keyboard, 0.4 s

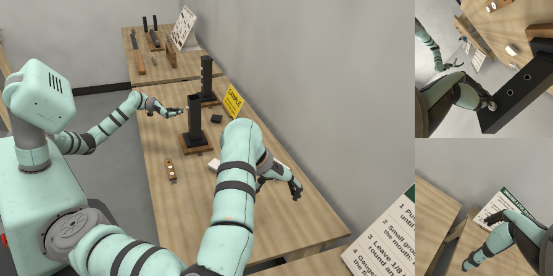R 166 518 447, 0 100 0, 100 0 -2, 81, tips 13 -10 103, 18 89 104, 3 90 105. L -110 650 1024, 96 7 28, -28 -1 96, 0, tips 10 -35 104, 17 -39 104, 3 -42 105. Base. Camera 850, 0 61 79, 100 -1 0

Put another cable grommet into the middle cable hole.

R> a2 r1 L> a13 f25 s32 k3 e1 j16 z27 thumb 0 13 1 index 0 -12 0 middle 0 -12 0
